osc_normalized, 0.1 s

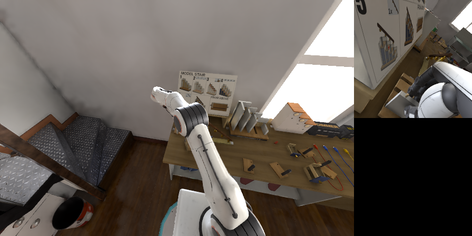R 648 269 101, 1 0 -100, 0 -100 0, 7, tips 21 50 176, 34 78 178, 9 78 178, -14 57 91, -30 56 81. Base. Camera 22 173 793, 69 12 -71, 18 -98 0

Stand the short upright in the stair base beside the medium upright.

[0.001, 0.000, 0.039, 0.000, 0.000, 0.000, 1.00, 0.000, 0.000, 0.000, 0.000, 0.000, 0.000, 0.000, 0.000, 0.000, 0.000, 0.000, -0.010, 0.000, 0.001, -0.006, 0.000, 0.000, 0.000]
